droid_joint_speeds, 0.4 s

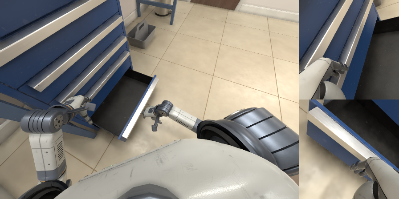R joints -10 29 -31 113 22 -65 -9, 273 -101 174, -17 -16 -97, 68 69 -23, 96, tips 15 -12 123, 21 106 124, 4 106 125, -13 107 122, -28 104 102. L joints -1 25 -4 142 17 -100 22, 359 191 378, 0 0 -100, -100 0 0, 96, tips 15 12 123, 21 -106 124, 4 -106 125, -13 -107 122, -28 -104 102. Torso joints 52. Camera 100 -21 824, 44 -16 -89, -34 -94 0

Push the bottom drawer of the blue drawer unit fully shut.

[0.15, -0.14, -0.06, -0.12, -0.04, -0.07, 0.00, 0.00, 0.000, 0.000, 0.000, 0.000, 0.000, 0.000, 0.000, 0.000, 0.000, 0.000, 0.000, 0.000, 0.000, 0.000, 0.000, 0.00, 0.00, 0.00, 0.00, 0.00, 0.00, 0.00, 0.00, 0.000, 0.000, 0.000, 0.000, 0.000, 0.000, 0.000, 0.000, 0.000, 0.000, 0.000, 0.000, 0.000, 0.000, 0.000, 0.000]
